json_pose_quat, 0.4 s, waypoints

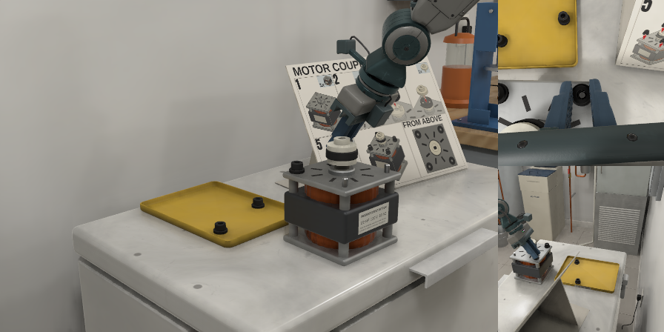R 516 93 156, 54 -1 -84, 0 -100 1, 18. Camera -86 934 423, 67 -68 -29, -72 -69 -2
{"arm": {"position": [0.516, 0.093, 0.156], "rotation": [0.004, 0.959, 0.003, 0.284], "gripper": 0.018}}

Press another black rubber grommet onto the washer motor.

{"arm": {"position": [0.516, 0.094, 0.144], "rotation": [0.005, 0.958, 0.001, 0.286], "gripper": 0.012}}
